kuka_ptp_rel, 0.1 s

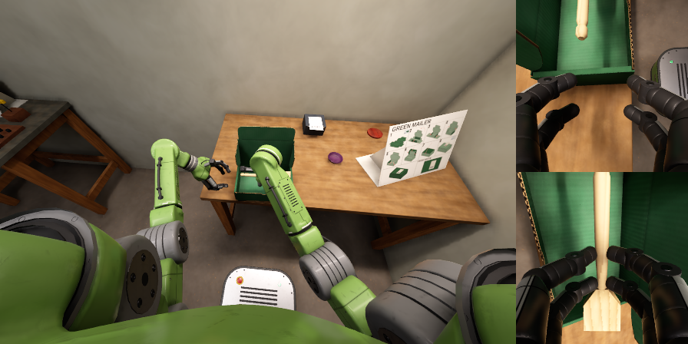R joints -32 -24 80 55 23 -109 63, 512 14 134, 40 1 -92, 91 4 40, 7, tips 18 -11 146, 18 12 146, -18 11 146, -18 -12 146. L joints 21 -27 96 25 81 -122 23, 487 190 124, 13 -61 -78, -99 -1 -16, 50, tips 18 33 147, 18 -33 147, -18 -33 147, -18 33 147. Torso joints 726. Base. Camera 104 7 762, 56 5 -83, 9 -100 0

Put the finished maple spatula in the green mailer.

R: PTP_REL {A1 0.39, A2 1.30, A3 -1.97, A4 -0.89, A5 -0.93, A6 2.20, A7 -1.12}
R: GRIP(0.0)
L: PTP_REL {A1 -0.01, A2 0.07, A3 -0.04, A4 -0.03, A5 -0.01, A6 0.01, A7 0.01}
L: GRIP(49.7)
